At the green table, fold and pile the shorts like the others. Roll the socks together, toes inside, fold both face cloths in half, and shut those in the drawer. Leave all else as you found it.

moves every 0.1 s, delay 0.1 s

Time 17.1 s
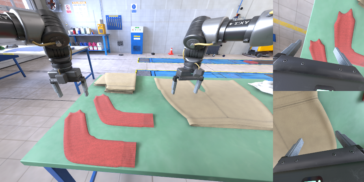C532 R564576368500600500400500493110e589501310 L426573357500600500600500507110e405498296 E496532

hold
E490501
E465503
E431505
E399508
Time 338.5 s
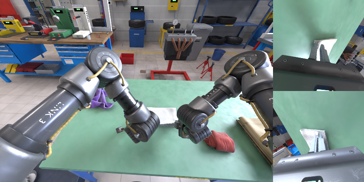C542 R563643338503577564497564423010e594547327 L502643339503577564502436577013e475542322 E500542

R500498499500500500516 L500498500500500500516
R500498499 L500498499
R500498498 L499498498499500500500
R500496494497500500500 L499496494497500500500
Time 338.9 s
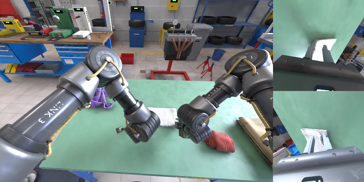C542 R563642338503577564497564423028e592546327 L502642339503577564502436577029e474541322 E500542

R499493490494500500500 L499493490494500501500
R499492487492500500500 L500492487492500501500
R499491487491500500500 L500491487491500500500
R500487491489500501500 L500487490489500500500
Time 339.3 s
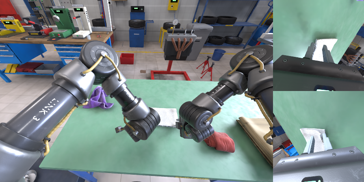C542 R562640334503582557497557418028e596541325 L502640335502582557503443582029e470537323 E500542

R500482495487500501500 L500482495488500500500
R500479496487500501500 L500479497487500501500
R500479497487500501503 L497478498487500501500
R503479498488500500500 L481479500487500500500
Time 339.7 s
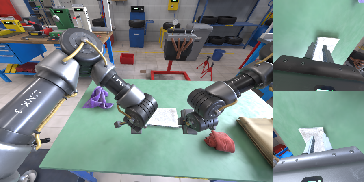C542 R562633331502591542496542409028e608531318 L501632332501591542503458591029e458529324 E500542

R506478500488500500504 L464478504488500500504e443479503
R507478500489500501500 L454479505489501500500e437480500
R507478501489501501500 L453479506489501500506e438483496
R509478500489501500500 L454478506489500500500
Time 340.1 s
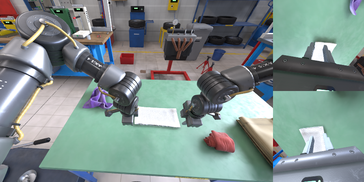C542 R565624331501596527496527404032e616523310 L487624334501596527504473596035e434521324 E500542

R509479500489501500504 L454478505489500501500
R509479500489500500500 L454479505489501501500
R509478501489500501500 L453479505489501501503
R508478500490501501500e502486489 L454478506489500501500
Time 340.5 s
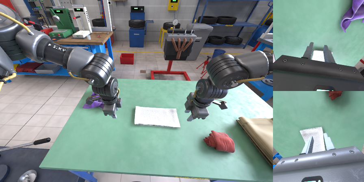C542 R568616332501599513495513401036e619519306 L471616336501599513505487599035e417518321 E500542

R508480500490501500500 L458479505490500501500
R505487500 L473486503
R502495500497500500503 L489495501498500500500
R501500500
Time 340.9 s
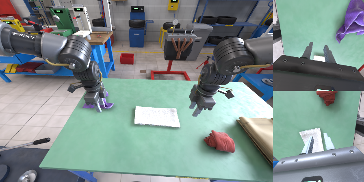C542 R571607332500600500495500400036e620514303 L454607338501600500505499600038e402514314 E500542

hold
hold
hold
hold
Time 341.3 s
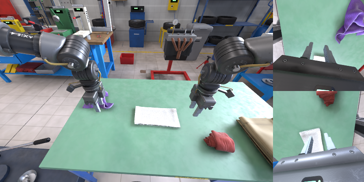C542 R571608332500600500495500400039e620514302 L454608338501600500505500600038e401514314 E500542

hold
hold
hold
L500500501
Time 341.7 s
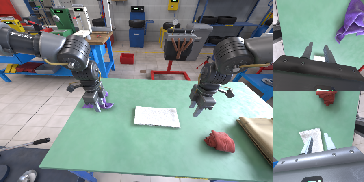C542 R571608332500600500495500400039e620514302 L454608338500600500505500600038e401514314 E500542

hold
L500500500
hold
R497500501501499500500 L499500500
R481504505504494499500 L492504505
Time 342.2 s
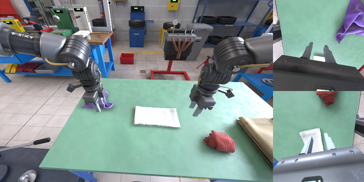C542 R571608332500600500495500400039e619514303 L454608338500600500505500600038e401514314 E500542

R464507511506488499500 L485508511e494503499
R453509515508484498500 L480511514501500500500
R452509516508484498500 L479511515
R453509514508484499500e457500522 L480510514
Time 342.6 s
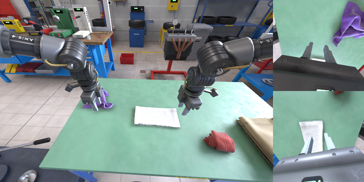C542 R554611337502599510515510402039e605514312 L447612343500600501505499600038e398517314 E500542

R454509514508484499500 L482509514501500500500
R454509514509484499500 L482510513
R453509514509484499500 L481510513501500500500
R452508514509484499500 L480510515
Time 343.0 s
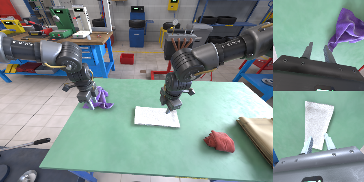C542 R535615343500598522537520409039e587516320 L439616349501600502506498600038e394520314 E500542

R452508514508484499500e457506510 L480510514501500500500
R453508514508484499500e457506508 L481510514502500500500e490513500
R453508514508484499500e459508507 L482510513e489516500
R452509514509484499500e460510506 L481510514e490515500
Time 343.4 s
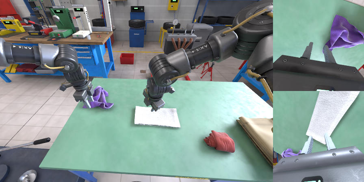C542 R515619349495595532557529423039e569519324 L431620355501600504506496600038e390525314 E500542

R452509514509484499500e461511504 L481510514501500500500
R453508514509484499500e462512502 L481510514
R453508514508484499500e465513501 L482510513
R454509513508484499500e465514499 L482509513501500501500e494513501
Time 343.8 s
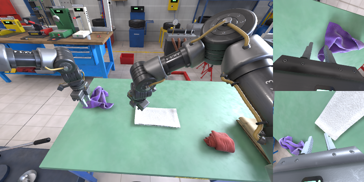C542 R495622355489590541573536442039e553524325 L424624360501600504505496600038e388530314 E500542

R453508514509484499500 L481509514e492516500
R452508513509484499500 L481511514501500500500
R452508513508484499500e473524500 L481510514
R452508513508484499500e478531502 L481510514502500500500
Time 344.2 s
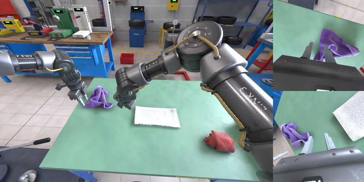C542 R475626360480585548585539465039e540531324 L416628366501600505506495600038e386535314 E500542

R456507513508485499500e481532502 L483509513
R473504508506490499500 L489506508
R490502503
hold
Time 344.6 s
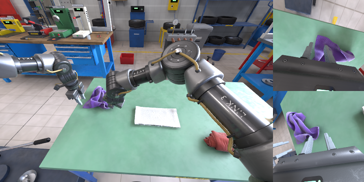C542 R463628363474582551590540481039e534539324 L411632370501600507505493600038e385537314 E500542

hold
R501499500 L501499500
hold
R498505503500500500497e501509502 L500506501
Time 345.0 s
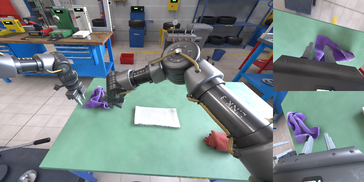C542 R463628364474582551589540481039e534539324 L411631370501600507506493600038e385537314 E500542

R496516508500500500497e500524504 L500518500
R495525512e496530503 L499528500
R493528514e495534502 L498531501
R493524513e496531501 L498526501
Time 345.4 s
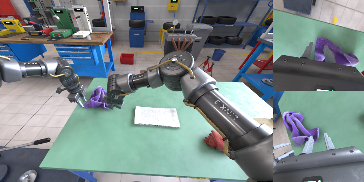C542 R461636368474582551589540481036e533550325 L410641370500600507506493600038e386543316 E500542

R495517509 L499517500
R498510506 L500510500
R498508505500500500497 L501508499
R498507504500500500497 L500507499
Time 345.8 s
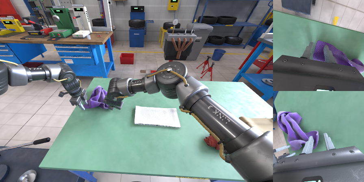C542 R459642371474582551589540481036e531556325 L410646370500600507506493600038e386547317 E500542

hold
hold
R500500500
hold
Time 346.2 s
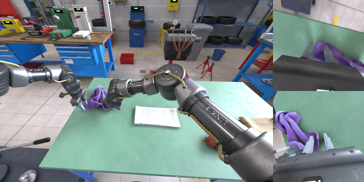C542 R459643372474582551589540481033e531557325 L410647370501600507506493600038e386547317 E500542

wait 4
R500500500500500500497 L500501501500500500496
L500501502500500500491
hold
R500500501500500500492 L500502501499499500489
L500502501
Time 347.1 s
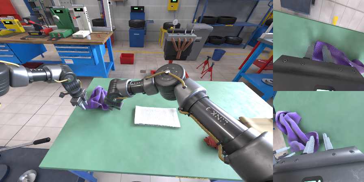C542 R459643372474582551589540481023e531557325 L410646371501600508506492600024e386547317 E500542

R500500500500500500496 L500502501500500500495
L500502502
R500500500500500500482 L500502502500500500490
L500502504499500500490
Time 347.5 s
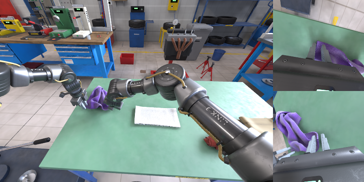C542 R459643372474582551589540481011e531557325 L410646371500600508505492600013e387547317 E500542

L501502505499500500495
R500501501 L501503504500500500495
hold
hold
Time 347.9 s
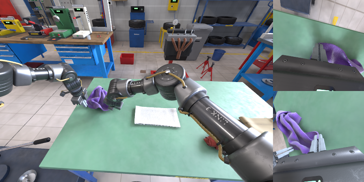C542 R459643372474582551589540481003e531557325 L410646373500600507505493600003e388547318 E500542

hold
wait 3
R500502501
hold
hold
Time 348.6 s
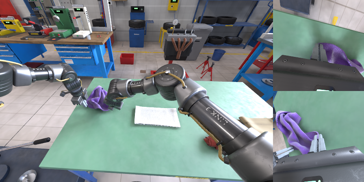C542 R459643372474582551589540481003e531557325 L410646373500600508505492600003e388547318 E500542

hold
R501491500496505502500 L500492499
R502480499493509503500 L501480498
R503474498491510503500 L501471498
R504473496492510503500 L502469496
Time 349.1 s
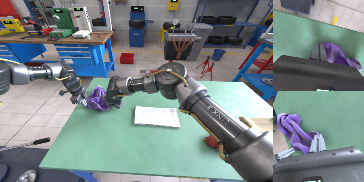C542 R460638371476584548586541471003e532554325 L411641372501600507505493600003e387543316 E500542

R506473494492512503500 L503469494499500500500
R508473493491513503500 L505471493498500500500
R509473492491513503500 L506472493497500500500
R510473492492513503500 L506471493
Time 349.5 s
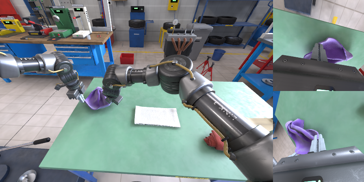C542 R462627369479589541578540453003e533547325 L412629370501600506505494600003e386535314 E500542

R511472492492513503500 L507470492498500500500
R510472492491514503500 L506471491498500500500
R510472491491514503500 L506471492498500501500
R510473491491513503500e505477498 L506471493497500501500
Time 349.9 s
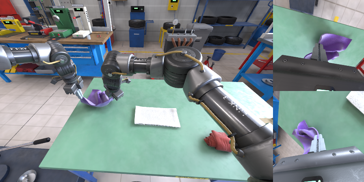C542 R466615366482592534566537434003e536541325 L414617367501600503505497600003e387528312 E500542

R510472492492513503500e505471496 L506471493
R511471491492513503500e505467494 L508471492498500500500
R514471488492514502500e507466492 L512470488e506478493
R519469485492515500500e508463490 L516467487e509470490
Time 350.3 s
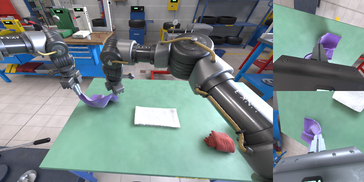C542 R471604362484595527550531419003e539528323 L417605363500600500505500600003e389520310 E500542

R522469484491515499500e509463489 L518466485e508471489
R523468484491515499500e510464487 L519466485e509472489
R522468483491515499500e510464486 L520467485e511471488
R522469484492515499500e510466484 L519468485e511474488
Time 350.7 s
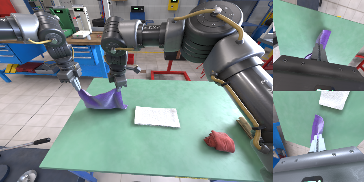C542 R479591356489598518532521407003e543513318 L425591358500600500505500600003e392508306 E500542

R522468484492515499500e511466483 L519467485e511475487
R523470483492514499500e512470483 L520468485e513474486
R529476482493511498500e521476488 L527475483e514477489
R536484480495508498500e531483493 L534484481e515485495
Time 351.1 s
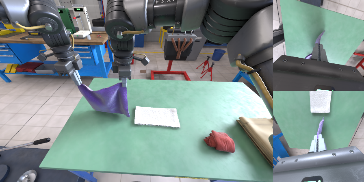C542 R489578349494599509512510401003e550501312 L433578351500600501505499600003e398498300 E500542

R540489480496506498500e536482492 L538490480e514490499
R541490481497506498500e536482490 L540490481e516491500
R540490480496506498500e536485490 L539489480e517491500
R539490479496506498500 L538489479e518491500
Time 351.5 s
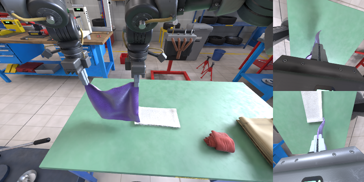C542 R505574340497600505503505400003e565494308 L448573343500600500505500600003e404494300 E500542

R539489479497506498500 L538490479e519491500
R537490481497506498500e530486483 L536490481
R524494488497504498500e517488485 L523494488
R509497495 L508497495
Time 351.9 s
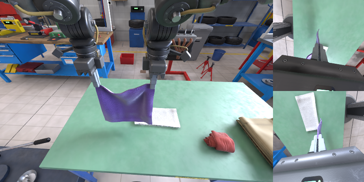C542 R519570333499600501496501400003e576490304 L462570336500600500505500600003e410491300 E500542

hold
hold
R499501501500501500500
R502500499
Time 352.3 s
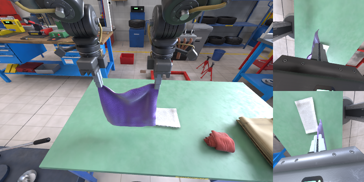C542 R521569332501600500495500400003e577489302 L464569335500600500505500600003e412490299 E500542

L503499499
hold
hold
hold
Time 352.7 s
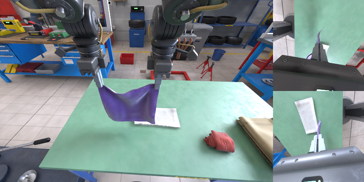C542 R521569332500600500494500400003e577489302 L464569335500600500505500600003e412490300 E500542

hold
L501499500
hold
R500500500
